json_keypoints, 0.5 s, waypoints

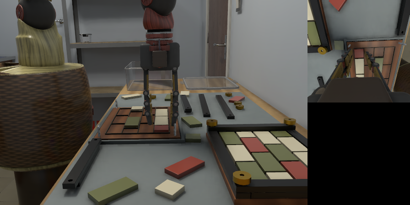R 342 -487 65, 0 -1 -100, -95 31 0, 44. Camera 140 -1132 268, 26 93 -24, 96 -28 -3
{"arm": {"points": [341.2, -486.2, 185.1, 371.9, -496.7, 65.3, 311.2, -476.9, 65.0]}}

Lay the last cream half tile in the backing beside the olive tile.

{"arm": {"points": [326.4, -532.4, 271.0, 357.1, -548.4, 151.2, 296.1, -518.7, 150.8]}}
